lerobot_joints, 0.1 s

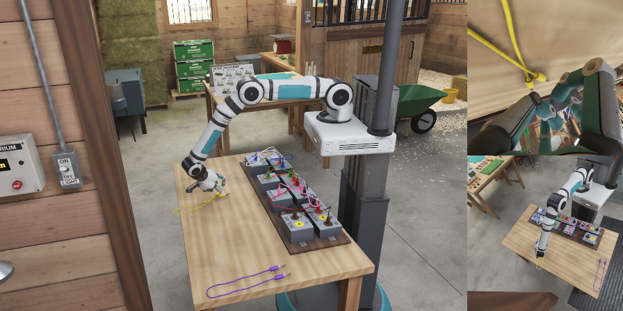R joints -4 77 68 147 -66 -29, 586 -82 31, -36 -52 -77, -44 -64 64, 48, tips 0 28 100, 26 -8 109, 20 28 146, -20 28 147, -26 -8 108. Torso joints 882. Base. Camera 489 1400 891, 0 -91 -42, -100 2 -5
{"j1.pos": -4.5, "j2.pos": 77.3, "j3.pos": 67.7, "j4.pos": 147.5, "j5.pos": -66.1, "j6.pos": -29.2, "grip.pos": 31, "thumb_x.pos": 0.0, "thumb_y.pos": 27.8, "thumb_z.pos": 100.3, "index_x.pos": 25.6, "index_y.pos": -7.9, "index_z.pos": 108.7, "middle_x.pos": 19.9, "middle_y.pos": 27.7, "middle_z.pos": 146.3, "ring_x.pos": -20.1, "ring_y.pos": 28.1, "ring_z.pos": 146.9, "little_x.pos": -25.8, "little_y.pos": -8.5, "little_z.pos": 108.4, "t1.pos": 881.6, "forward.pos": 0.0, "left.pos": 0.0, "turn_left.pos": 0.0}

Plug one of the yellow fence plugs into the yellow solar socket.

{"j1.pos": -4.0, "j2.pos": 79.8, "j3.pos": 66.4, "j4.pos": 146.8, "j5.pos": -64.9, "j6.pos": -28.7, "grip.pos": 31, "thumb_x.pos": 0.0, "thumb_y.pos": 27.7, "thumb_z.pos": 100.5, "index_x.pos": 25.6, "index_y.pos": -8.2, "index_z.pos": 108.8, "middle_x.pos": 19.9, "middle_y.pos": 27.9, "middle_z.pos": 146.2, "ring_x.pos": -20.8, "ring_y.pos": 27.9, "ring_z.pos": 146.9, "little_x.pos": -25.8, "little_y.pos": -8.4, "little_z.pos": 108.7, "t1.pos": 881.6, "forward.pos": -0.1, "left.pos": -0.1, "turn_left.pos": 0.0}
